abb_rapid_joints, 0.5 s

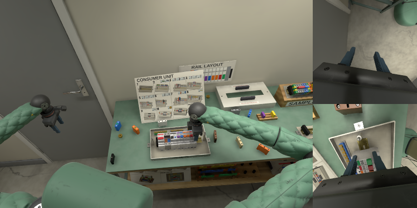R joints 84 55 -88 126 -95 89 -32, 618 -203 69, 0 0 -100, -98 -22 0, 44. L joints 98 93 -95 121 -89 93 -50, 544 586 132, 0 0 -100, -98 -22 0, 56. Torso joints 621. Camera 9 -181 992, 65 19 -73, 18 -98 -10
T_ROB_R: MoveAbsJ [84.3,54.8,-88.1,125.5,-94.6,89.5,-31.8], vmax, fine, tool0;
T_ROB_R: g_MoveTo 44.0;
T_ROB_L: MoveAbsJ [98.3,93.1,-95.1,120.9,-88.9,93.0,-49.6], vmax, fine, tool0;
T_ROB_L: g_MoveTo 56.0;
Set_torso [620.6];

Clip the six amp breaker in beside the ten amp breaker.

T_ROB_R: MoveAbsJ [84.5,54.7,-88.0,125.5,-94.3,89.7,-31.9], vmax, fine, tool0;
T_ROB_R: g_MoveTo 56.0;
T_ROB_L: MoveAbsJ [98.3,93.1,-95.1,121.0,-89.0,92.9,-49.6], vmax, fine, tool0;
Set_torso [621.5];
